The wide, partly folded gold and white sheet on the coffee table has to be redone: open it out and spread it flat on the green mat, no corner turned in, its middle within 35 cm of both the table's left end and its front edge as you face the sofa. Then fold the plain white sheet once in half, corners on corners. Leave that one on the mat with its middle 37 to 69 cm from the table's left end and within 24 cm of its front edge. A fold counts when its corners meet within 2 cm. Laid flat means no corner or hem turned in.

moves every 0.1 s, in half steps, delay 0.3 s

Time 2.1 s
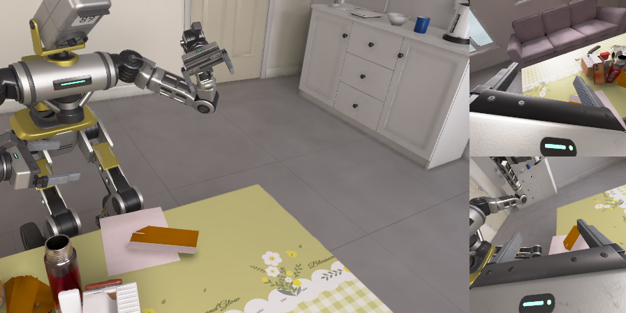C531 R411627448571524566563520425110e324651452 L491594509532527409411542481110e484644590

hold
L499500498
L494500495498504501500
L484500489498508504500e500502500
L475502481496514508500
L466500476493520511500e499504498
L455500472491524515500e499502498
L444498470491528517500e499504496
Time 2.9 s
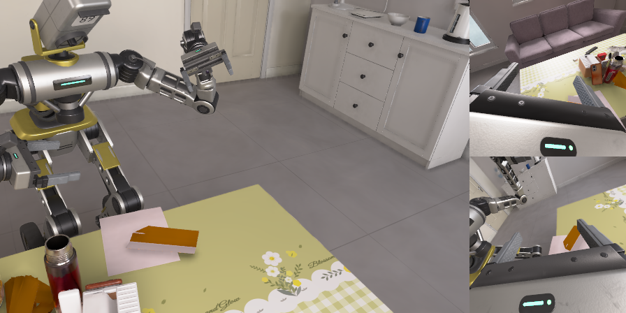C531 R411627448571524566563520425110e324651452 L490594508529526408410541484110e484644590

L431494467489534521500e498506494
L425490469486536528500e497506492
L421486473485540537500e497510492
L420480479485542542500e495510491
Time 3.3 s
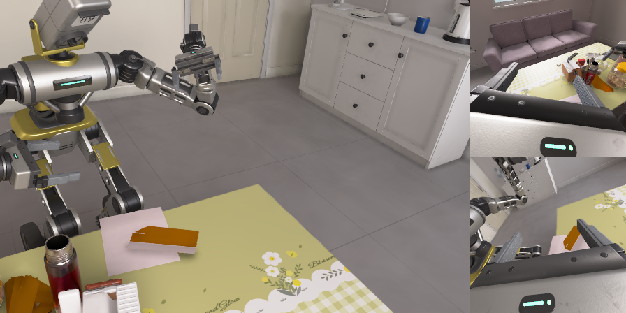C531 R411627448571524566563520425110e324651452 L480594502509523403405530498110e484645589

L421470486484542548500e494510489
L424462491483542553500e494512489
L435456495485542562500e494512489
L452448500487542571500e494512489
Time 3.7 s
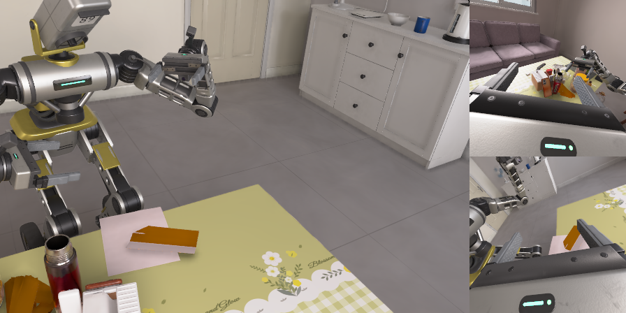C531 R411627448571524566563520425110e324651452 L463591496475510404403505525110e483646587

L473444501489538577500e493514488
L495444496494536583500e492514486
L517448489498532588500e492512486
L542460480504528593500e492514486
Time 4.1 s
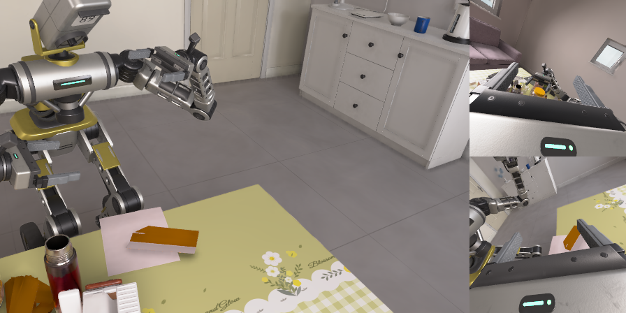C531 R411627448571524566563520425110e324651452 L448581494448480417423468555110e482648585

L561478468511526595500e491516485
L576502451518522598500e489514483
L585530439525516600500e490514487
L586560428532512599500e491514492
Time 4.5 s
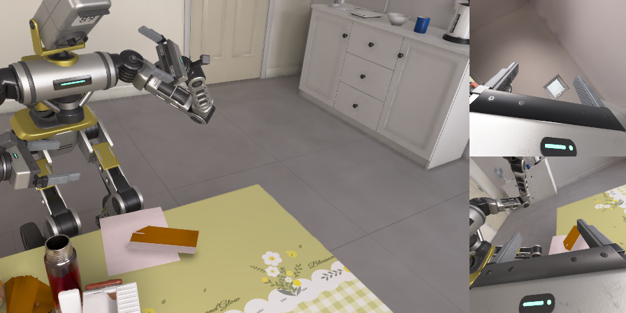C531 R411627448571524566563520425110e324651452 L452570492455445430474432569110e481651582

L580590420535510597500e490512487
L574634407548510604500e489514486
L551656415551508595500e489514489
L526668429556506585500e491510489
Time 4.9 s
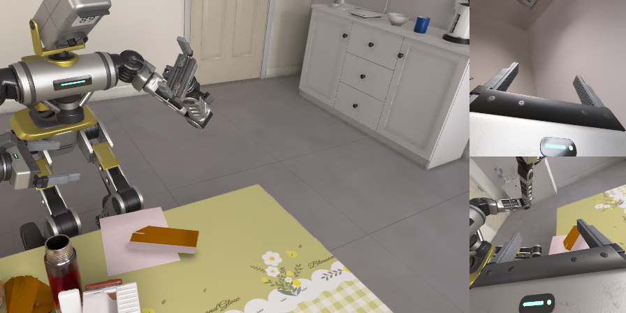C531 R411627448571524566563520425110e324651452 L469575480490436424536426557110e478654579

L504686444561506582500
L486696463562502576500
L479690486562494566500
L479676509559488556500
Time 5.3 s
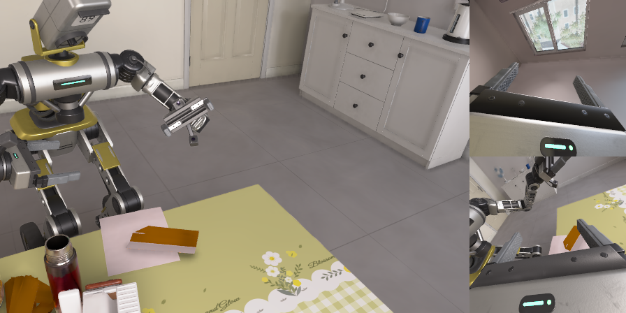C531 R411627448571524566563520425110e324651452 L480608461519475405585456529110e476657576

L489654529552480544500e487516500
L502632542546472533500
L512608549540468525500
L515592552532466518500
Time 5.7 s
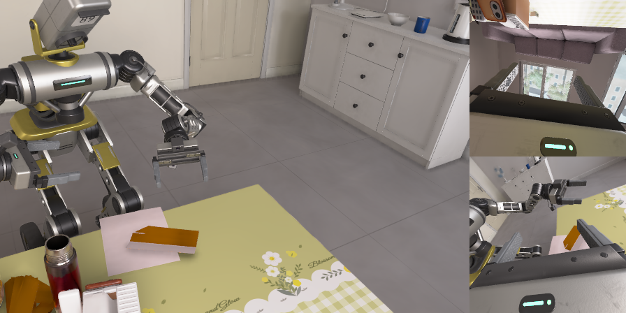C531 R411627448571524566563520425110e324651452 L477649457522530407598494521110e473661574

L518576552528466514500
L515564549524468512500
L513552546519470508500
L509542541516474505500
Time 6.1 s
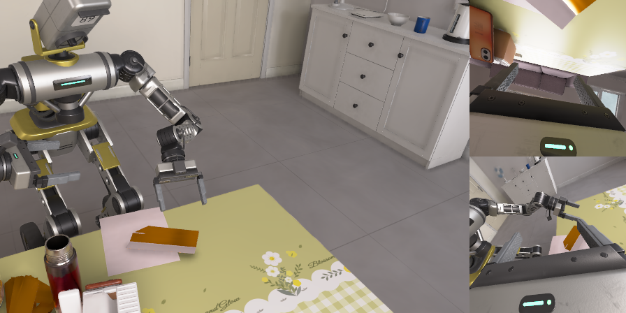C531 R411627448571524566563520425110e324651452 L478675468531561427590505543110e469665575

L506530534512480503500
L505522526510486503500
L504514518507490502500
L502508509
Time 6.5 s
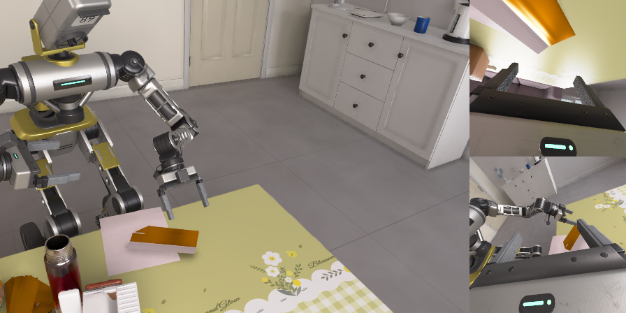C531 R411627448571524566563520425110e324651452 L481687478541573446578502563110e466669576

hold
hold
R510522503496506505492 L500498500500500500465
R519550505491514512476 L500498500500500500460
